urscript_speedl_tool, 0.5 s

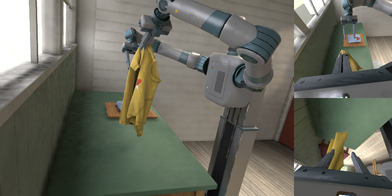R -51 173 1224, 23 74 -64, 90 10 43, 70. L -16 35 981, -31 67 68, 91 1 41, 3. Base. Camera 590, 3 28 96, 99 -12 0

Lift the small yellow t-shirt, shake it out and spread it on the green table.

speedl(in_tool([0.064, 0.004, 0.058, 0.27, -0.27, 0.43]), a=5) # right
rq_move(116) # right
speedl(in_tool([0.029, 0.005, -0.029, -0.17, -0.07, 0.14]), a=5) # left
rq_move(254) # left
set_base([0.000, 0.000, 0.000])
